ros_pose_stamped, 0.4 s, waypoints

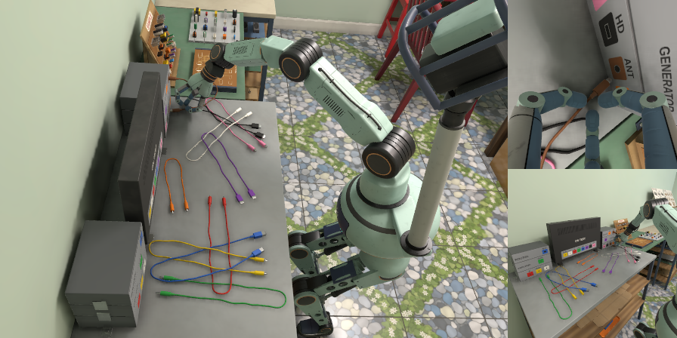R 591 -400 24, 55 13 -82, 60 -75 29, 17, tips 0 -17 133, 14 8 133, -14 8 133. Base. Camera 481 931 1123, -9 -68 -73, -100 4 9
pose: {position: {x: 0.5913, y: -0.3999, z: 0.0244}, orientation: {x: 0.887, y: 0.353, z: 0.294, w: 0.045}}
gripper: {position: 0.0172}
thumb: {thumb_x: 0.0000, thumb_y: -0.0166, thumb_z: 0.1327}
index: {index_x: 0.0144, index_y: 0.0084, index_z: 0.1329}
middle: {middle_x: -0.0142, middle_y: 0.0083, middle_z: 0.1330}
base: {forward: 0.0000, left: 0.0000, turn_left: 0.000}

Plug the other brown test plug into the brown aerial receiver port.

pose: {position: {x: 0.6082, y: -0.3962, z: 0.0064}, orientation: {x: 0.888, y: 0.351, z: 0.295, w: 0.046}}
gripper: {position: 0.0176}
thumb: {thumb_x: 0.0000, thumb_y: -0.0171, thumb_z: 0.1327}
index: {index_x: 0.0149, index_y: 0.0082, index_z: 0.1329}
middle: {middle_x: -0.0146, middle_y: 0.0083, middle_z: 0.1329}
